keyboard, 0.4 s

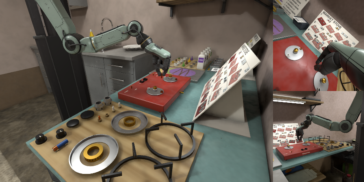R 127 244 729, 4 100 0, 94 -4 -34, 0, tips 19 45 148, 22 66 150, 8 54 76, -14 51 68. Base. Camera 373, -2 43 90, 100 4 0

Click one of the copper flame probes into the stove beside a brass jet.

> d70 f3 w55 q6 l1
